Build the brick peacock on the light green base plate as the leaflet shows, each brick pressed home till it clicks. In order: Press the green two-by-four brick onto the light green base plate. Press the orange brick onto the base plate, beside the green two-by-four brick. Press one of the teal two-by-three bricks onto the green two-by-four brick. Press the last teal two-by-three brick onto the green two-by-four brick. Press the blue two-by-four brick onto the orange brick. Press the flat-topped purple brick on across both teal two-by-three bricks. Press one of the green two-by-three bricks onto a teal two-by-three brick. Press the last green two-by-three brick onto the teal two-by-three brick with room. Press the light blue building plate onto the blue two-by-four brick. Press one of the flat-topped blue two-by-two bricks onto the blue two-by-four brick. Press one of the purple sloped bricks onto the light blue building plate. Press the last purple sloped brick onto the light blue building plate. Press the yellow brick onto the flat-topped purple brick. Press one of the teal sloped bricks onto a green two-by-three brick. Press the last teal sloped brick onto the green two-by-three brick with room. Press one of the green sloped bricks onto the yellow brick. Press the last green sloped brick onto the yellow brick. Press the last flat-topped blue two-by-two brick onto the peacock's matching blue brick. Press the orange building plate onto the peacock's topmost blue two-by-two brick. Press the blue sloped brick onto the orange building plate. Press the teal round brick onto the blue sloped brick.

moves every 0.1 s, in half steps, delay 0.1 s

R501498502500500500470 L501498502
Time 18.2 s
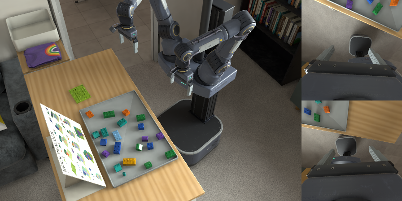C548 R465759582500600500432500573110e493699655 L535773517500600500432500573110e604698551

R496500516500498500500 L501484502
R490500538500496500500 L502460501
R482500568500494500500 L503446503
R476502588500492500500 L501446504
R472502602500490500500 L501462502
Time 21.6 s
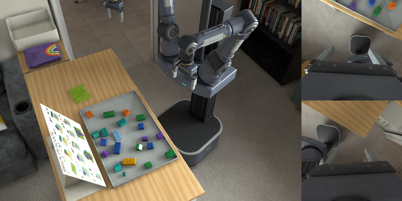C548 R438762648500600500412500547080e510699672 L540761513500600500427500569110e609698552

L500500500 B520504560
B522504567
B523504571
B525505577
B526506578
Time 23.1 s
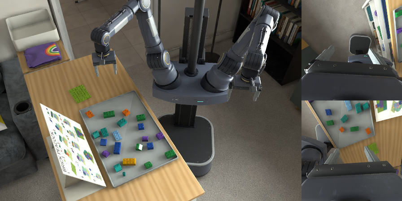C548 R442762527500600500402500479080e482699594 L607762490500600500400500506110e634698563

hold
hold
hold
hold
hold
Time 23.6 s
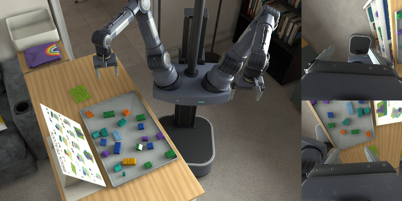C548 R443762525500600500402500478080e482699593 L608762490500600500400500505110e634698563

hold
R498520501
R496544499
R493570498
R493586496
R492592494
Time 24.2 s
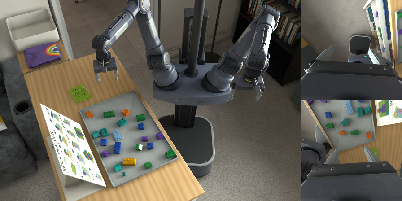C548 R441776524500600500402500478080e481698589 L608762490500600500400500505110e634698563

R490596495
R490596495
R490596495
R492596494
R493594496
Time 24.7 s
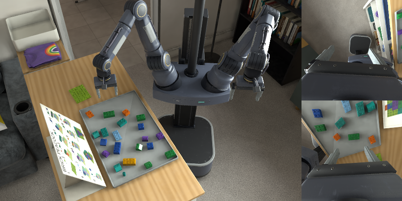C548 R438803522500600500402500478080e477699574 L608762490500600500400500505110e634698563

R493590496
R491588496
R493568496
R498546499
R500520500
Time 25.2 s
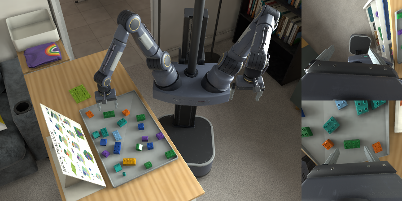C548 R436823521500600500402500478080e470704558 L608762489500600500400500505110e634698563

R501506502
hold
hold
R501516502500498500500
R502536501
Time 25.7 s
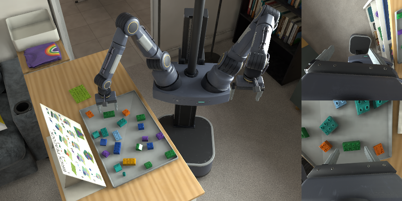C548 R436825521500600500403500477080e469705557 L608762490500600500400500505110e634698563

R502540499500498500500
R500530500
R501516502
hold
hold
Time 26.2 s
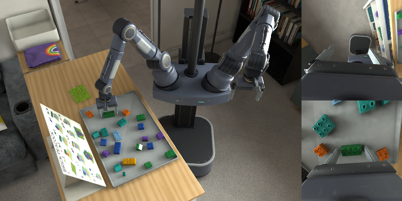C548 R436832521500600500403500477080e466708552 L608762490500600500400500505110e634698563

R501498502500498500460
R501498502500498500460
R501498502500500500460
R501498502498500501460
R501498502498500501490
